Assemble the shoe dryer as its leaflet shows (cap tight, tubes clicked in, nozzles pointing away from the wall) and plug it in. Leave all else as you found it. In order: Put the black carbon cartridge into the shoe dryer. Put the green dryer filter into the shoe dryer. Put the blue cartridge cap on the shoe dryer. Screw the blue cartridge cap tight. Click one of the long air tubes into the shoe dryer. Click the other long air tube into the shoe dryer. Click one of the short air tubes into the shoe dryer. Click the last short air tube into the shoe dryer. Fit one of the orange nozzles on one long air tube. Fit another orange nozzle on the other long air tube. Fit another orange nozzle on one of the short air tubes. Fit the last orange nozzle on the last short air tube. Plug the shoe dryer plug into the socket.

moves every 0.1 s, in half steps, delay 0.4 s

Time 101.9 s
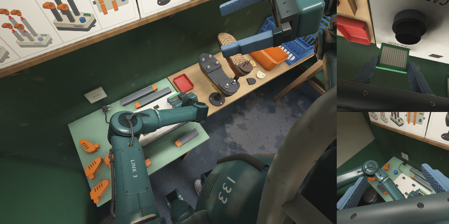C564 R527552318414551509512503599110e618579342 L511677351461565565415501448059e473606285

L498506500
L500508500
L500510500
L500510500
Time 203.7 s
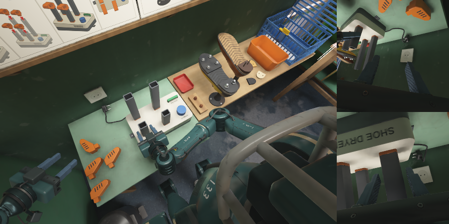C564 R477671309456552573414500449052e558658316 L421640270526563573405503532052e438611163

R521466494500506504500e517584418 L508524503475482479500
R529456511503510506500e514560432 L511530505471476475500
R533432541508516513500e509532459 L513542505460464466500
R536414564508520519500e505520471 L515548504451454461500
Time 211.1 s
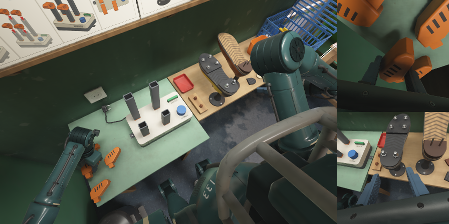C564 R597636347439565546560500580052e563569318 L421682267484592464590499457043e420622212

L587416542542536479500
L587420554544538481500
L586420563546540481500e496482504
L584420567548540480500
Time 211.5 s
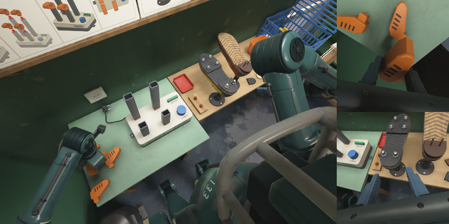C564 R597636347439564546560500580052e563569318 L437663271490599490578501438043e420617206

L581422573550538482500
L579426577552538484500
L578426582552536484500
L574428584552534484500
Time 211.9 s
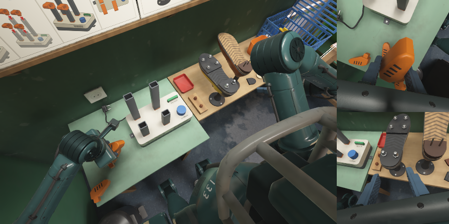C564 R597636347439564546560500580052e563569318 L455646283507597524559516421043e419614207

L569430589555532486500
L564436597555530486500
L556444604555526486500e507526564
L549454609555524486500e512534567
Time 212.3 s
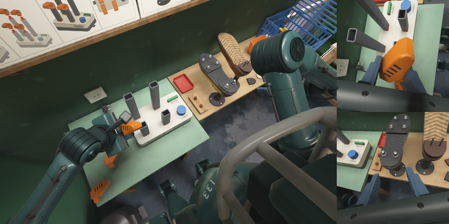C564 R597636347439564546560500580052e563569318 L470632297525583550542537417043e419614212

L541466608551520488500e516542569
R500500500500500502500 L529492591541514489500
L518518566531510492500
L508534537
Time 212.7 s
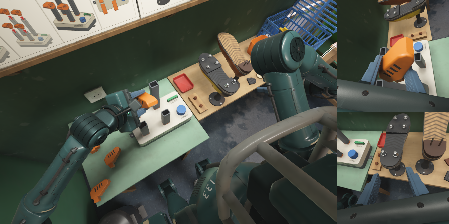C564 R597636347439565546560500580052e563569318 L484618318546555570530564430043e420619224

L502538514
L500524502502500500500
L500510500
hold
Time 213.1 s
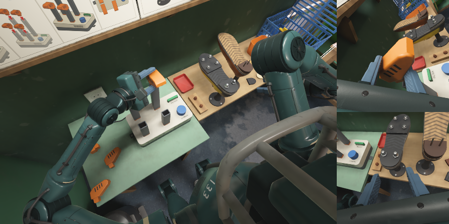C564 R597636347438564546560500580052e563569319 L492617338560526576528582450043e424630237

hold
L498502500
L498504502
L498508502
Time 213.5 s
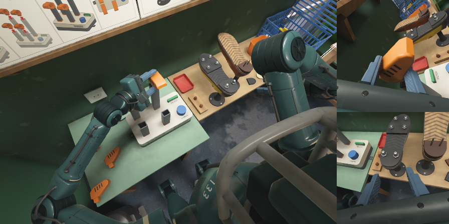C564 R597636347438564546560500580052e563569319 L492621339560525576528582451043e424632236

L498508502498500500500
L496508502498498500500
L498506504
L498508502
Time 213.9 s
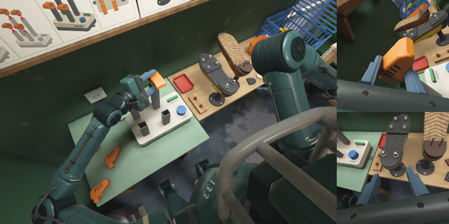C564 R597636347438564546560500580052e563569319 L491622339560525576528582451043e424632236

L498510502
L498510500
L500510500
L500512500
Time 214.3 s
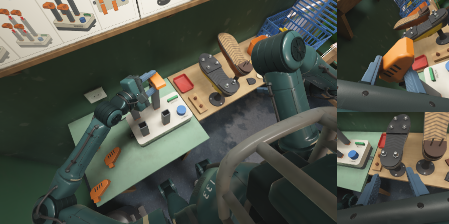C564 R597636347438564546560500580052e563569319 L491623339559526576529582450043e424632236

L500512500
L500512500
L500516498
L500514498
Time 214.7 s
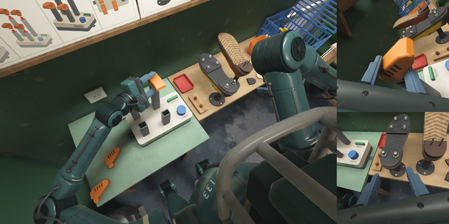C564 R597636347438564546560500580052e563569319 L491626340559526577529582451043e425634236

L500512496
L500512496
L498514496
L498512496
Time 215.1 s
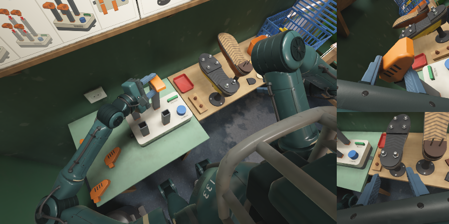C564 R597636347438564546560500580052e563569319 L491628340559525577529582451043e425635235

L500514496
L500500498498500500500
hold
hold
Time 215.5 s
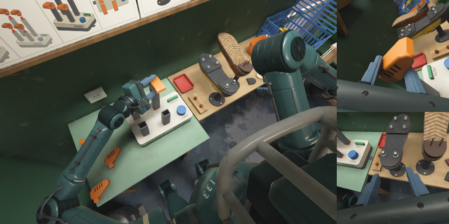C564 R597636347438564546560500580052e563569319 L491630340559525577529582451043e425636235

hold
hold
hold
L500500496498500500520
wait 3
